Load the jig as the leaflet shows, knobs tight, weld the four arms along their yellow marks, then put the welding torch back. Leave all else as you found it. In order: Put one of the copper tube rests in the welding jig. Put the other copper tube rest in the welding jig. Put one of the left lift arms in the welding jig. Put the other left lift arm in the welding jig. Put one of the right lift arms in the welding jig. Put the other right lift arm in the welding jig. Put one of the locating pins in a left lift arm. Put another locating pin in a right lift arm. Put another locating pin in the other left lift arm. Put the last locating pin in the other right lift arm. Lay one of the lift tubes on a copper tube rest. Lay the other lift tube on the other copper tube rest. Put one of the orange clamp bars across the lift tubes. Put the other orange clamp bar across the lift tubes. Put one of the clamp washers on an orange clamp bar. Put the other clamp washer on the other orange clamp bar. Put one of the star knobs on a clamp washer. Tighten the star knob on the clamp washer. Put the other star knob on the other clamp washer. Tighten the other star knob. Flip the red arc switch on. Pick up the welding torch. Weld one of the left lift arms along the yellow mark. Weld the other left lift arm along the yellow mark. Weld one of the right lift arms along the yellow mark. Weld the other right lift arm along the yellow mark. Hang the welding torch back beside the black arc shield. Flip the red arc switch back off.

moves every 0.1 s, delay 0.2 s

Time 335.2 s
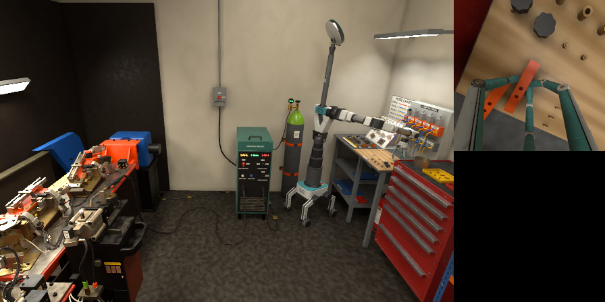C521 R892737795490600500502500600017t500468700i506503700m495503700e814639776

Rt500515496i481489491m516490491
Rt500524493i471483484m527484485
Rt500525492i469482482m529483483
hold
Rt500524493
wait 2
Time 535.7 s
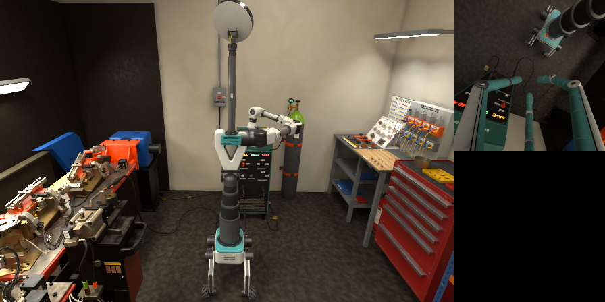C521 R545690776483598493401483502039t500474700i523513699m478513700e632638738

R443531510490508526500e497528503
R441532514490511528500e495531503
R440534519490514529500e496534501
R442537526490519529500e495538500
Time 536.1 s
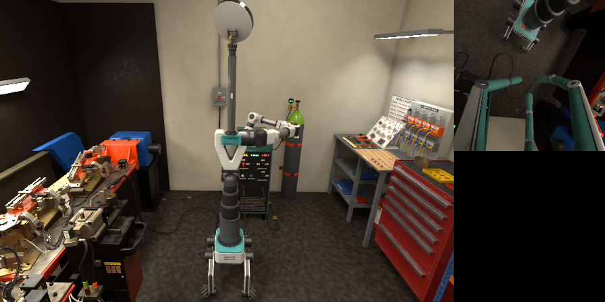C521 R526699778457589484410458511039t500474700i523513699m478513700e630646740

R446541533491523528500e495540498
R453547540492527527500e495542496
R462554548495529524500e494543494
R473561556502530520500e492545493
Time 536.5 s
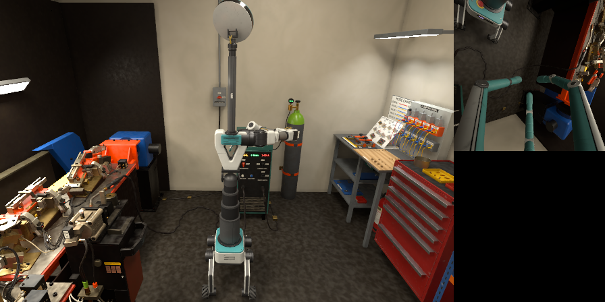C521 R506711788429570488431436535039t500474700i523513699m477513700e627657742

R483567563512528514500e490546492
R493569567524525507500e488547492
R501566569535521500500e485547491
R509562566543518493500e483548490
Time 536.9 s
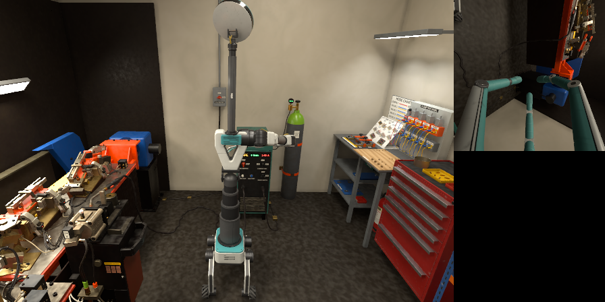C521 R498730809418555515457423546039t500474700i523513699m477513700e623671741

R516556561547517486500
R522552553548516481500
R527547543546516477500e480546484
R532543533543516474500e480545481
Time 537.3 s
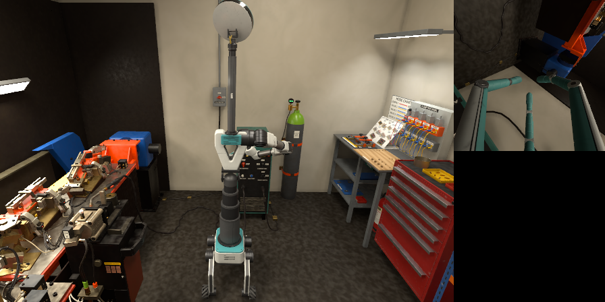C521 R503749832430546554453413515039t500474700i523513699m477513700e618685738

R535538522540517471500e480542480
R537533512536517469500e480540479
R538529503533517468500e480538478
R537524495529517469500e481535477
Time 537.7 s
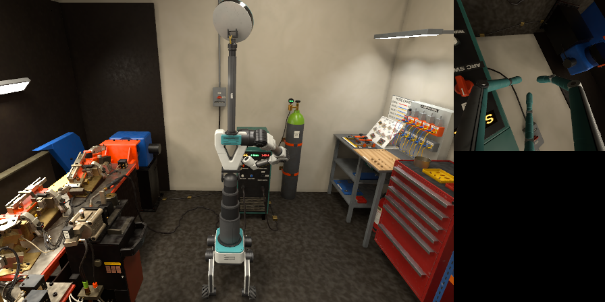C521 R515761843453533582430429488039t500474700i523513699m477513700e611699732

R536520488526517470500e481532477
R533517482522516471500e482529478
R529514479519515473500e484526479
R526511477516514475500
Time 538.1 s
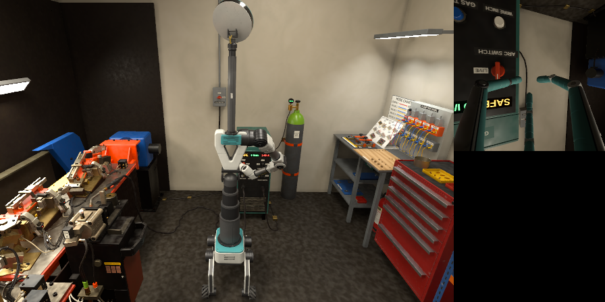C521 R529768842477518596409461486039t500474700i523513699m477513700e606709725

R522508477514513478500
R519506478511511481500
R515504480509510484500
R512503483507508487500
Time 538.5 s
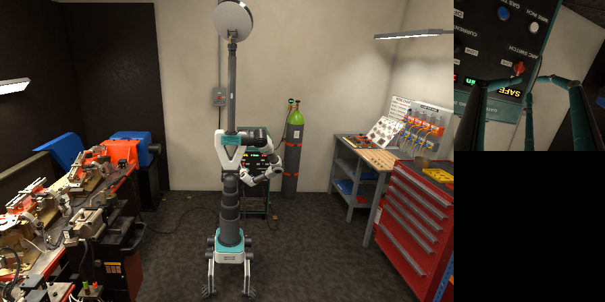C521 R538770835494506600401487495039t500474700i523513699m477513700e601715720

R508501487505506491500
R505501492
hold
R500499498
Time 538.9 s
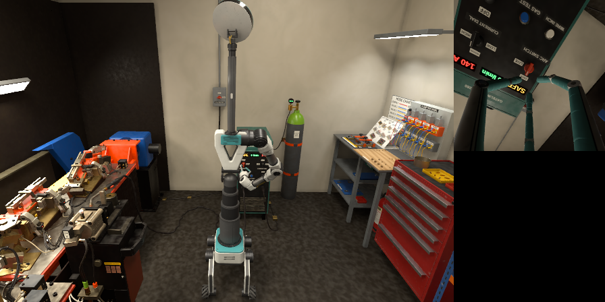C521 R542771831501501600400499501039t500474700i523513699m477513700e600718717

hold
hold
R499497518500500499500t500501500m501500500
R499496537t500508498i491495498m509495498
R499494553500499499500t500502500i498499500m502499500
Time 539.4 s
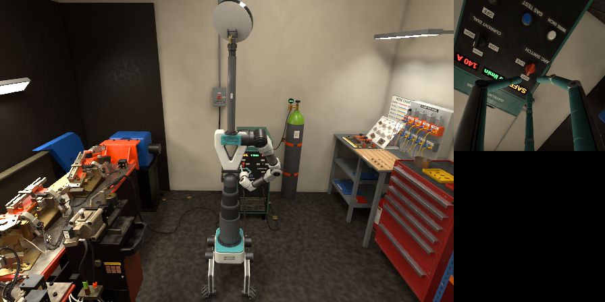C521 R542771831502500600400500502039t500474700i523513699m478513700e599718717

R499496556t500506499i492496498m507495498
R499495550t500498501i503502501m497502501
R499496542i503502501m497502501
R499497534
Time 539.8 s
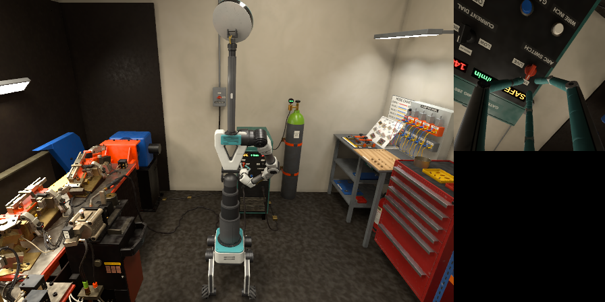C521 R542770846502499600400500502025t500480699i516509698m484509698e594717723

R500498528
R500498519
hold
hold
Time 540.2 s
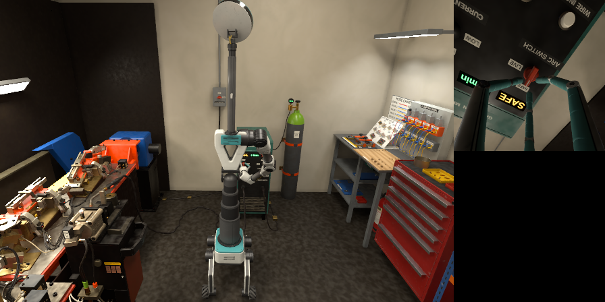C521 R542770858501500600400500501033t500477700i520512699m480512699e587715731

hold
hold
Rt500505500i498499501m504497500
hold
Rt500505500i498499501m504497500
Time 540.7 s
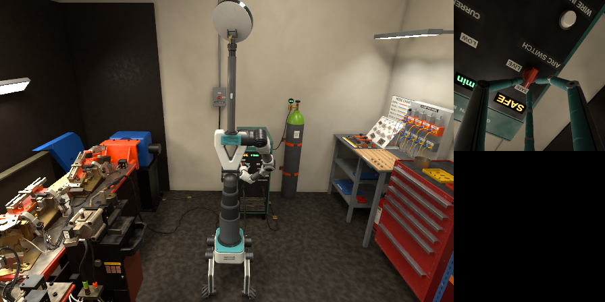C521 R542770859501501600400500501032t500477700i519511698m480512700e586715731

Rt500501500i497499501m504498500
Rm504498500
Rm505498500
Ri496498501m504498500
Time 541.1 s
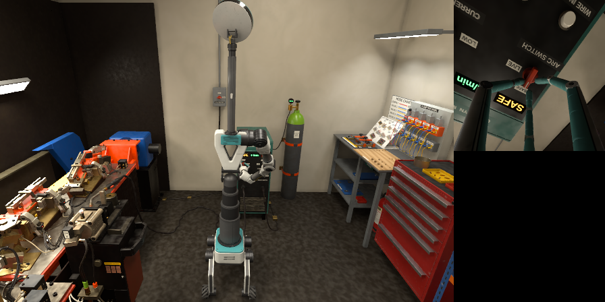C521 R542770858501501600400500501025t500481700i518510699m485508700e587715731

Rm504498500
Rm504497500
Ri495498500m504497500
Rm504497500
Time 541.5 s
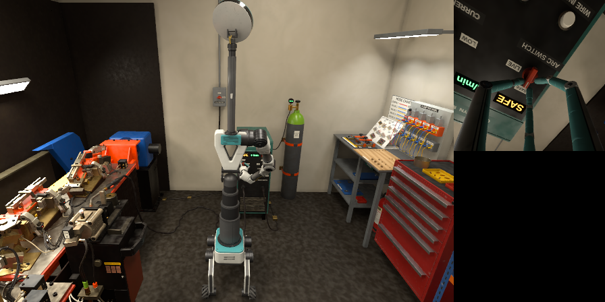C521 R541770858501501600400501501020t500480700i517509699m491505700e587715731

Ri496498500m505498500
Ri496498500m501500500
Ri496498500
hold
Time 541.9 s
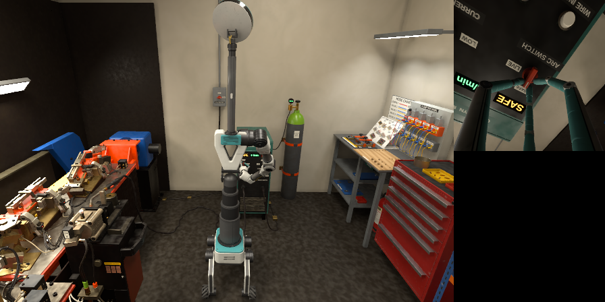C521 R541770858501501600400501501015t500481700i515508699m496503700e587715731

Ri496498501
hold
Ri496498501
Ri496498500
Ri496498500
Ri496498500
hold
Ri496498501
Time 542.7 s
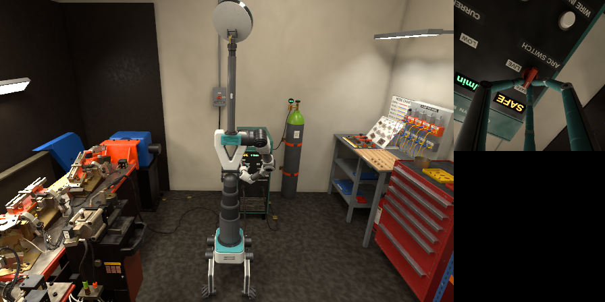C521 R542770858501501600400501501011t500481700i509505699m495504700e586715731

hold
Ri497498501
Ri496498500
Ri496498500
Rt500511496i489494495m512493494
Rt500521492i477487488m525486487
Rt500529488i468481481m534480480
Rm532481481
